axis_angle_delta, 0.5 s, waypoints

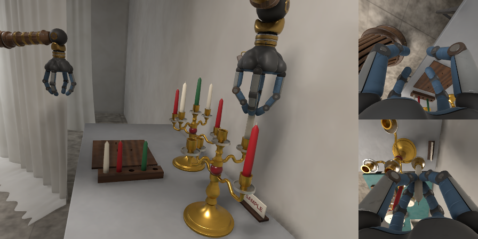R 712 -634 366, 0 0 -100, 34 -94 0, 13, tips 0 -16 178, 17 0 178, 0 16 178, -15 0 179. L 471 359 259, 0 0 -100, 66 75 0, 59, tips 0 40 179, 39 0 179, 0 -39 179, -39 0 179. Camera 93 -936 468, 69 68 -24, 71 -69 11

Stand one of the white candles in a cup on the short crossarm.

right position: 0.0 0.0 -2.2; rotation: -0.44 0.90 0.01 0.5; gripper: 0.0; thumb: 0.0 1.4 -0.8; index: -2.1 0.0 -1.3; middle: 0.0 -2.0 -1.2; ring: 2.2 0.0 -1.4
left position: 0.0 0.0 0.0; rotation: -0.97 0.17 -0.19 0.1; gripper: 5.9; thumb: 0.0 0.1 0.0; index: 0.0 0.0 0.0; middle: 0.0 0.0 0.0; ring: 0.0 0.0 0.0
